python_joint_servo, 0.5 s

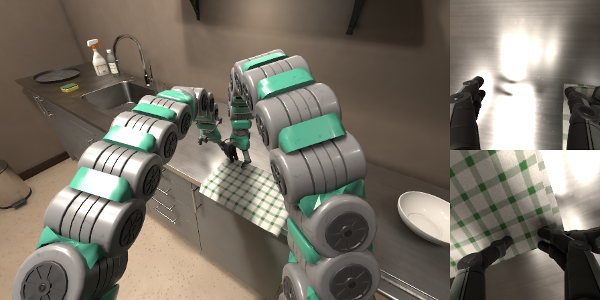R joints 15 9 -8 22 15 22 -31, 604 -284 28, -1 0 -100, 96 29 -1, 40, tips 0 -29 145, 12 28 146, -12 28 146. L joints -24 17 -6 12 9 19 68, 727 -217 30, 30 -22 -93, -79 -61 -12, 126, tips 0 75 145, 12 -74 147, -12 -74 147. Camera 31 -28 593, 74 -25 -63, -32 -95 0
right.servo_j([0.262, 0.165, -0.135, 0.376, 0.256, 0.382, -0.534])
right.gripper.move(0.040)
right.move_thumb(0.000, -0.029, 0.145)
right.move_index(0.012, 0.028, 0.146)
right.move_middle(-0.012, 0.028, 0.146)
left.servo_j([-0.420, 0.298, -0.101, 0.213, 0.155, 0.335, 1.182])
left.gripper.move(0.126)
left.move_thumb(0.000, 0.075, 0.145)
left.move_index(0.012, -0.074, 0.147)
left.move_middle(-0.012, -0.074, 0.147)

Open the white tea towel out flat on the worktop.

right.servo_j([0.279, 0.167, -0.156, 0.380, 0.299, 0.374, -0.553])
left.servo_j([-0.423, 0.301, -0.103, 0.216, 0.157, 0.327, 1.186])
